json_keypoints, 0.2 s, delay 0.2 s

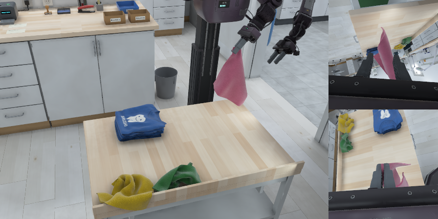R 508 -137 1156, 12 -67 -73, -97 7 -23, 3. L 422 149 1030, 32 -77 -56, 92 11 37, 40. Base. Camera 1659 -820 1713, -79 24 -56, 28 96 2
{"right": {"points": [493.5, -56.7, 1243.8, 518.9, -138.3, 1158.8, 496.8, -136.7, 1153.6]}, "left": {"points": [384.0, 241.2, 1096.8, 449.6, 152.3, 1041.3, 394.1, 145.8, 1018.8]}, "base": [0.0, 0.0, 0.000]}

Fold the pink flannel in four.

{"right": {"points": [491.7, -54.8, 1244.9, 515.7, -136.4, 1159.7, 496.3, -134.9, 1155.1]}, "left": {"points": [382.5, 242.8, 1097.3, 448.1, 153.8, 1041.7, 392.7, 147.3, 1019.2]}, "base": [0.8, -1.1, -0.001]}
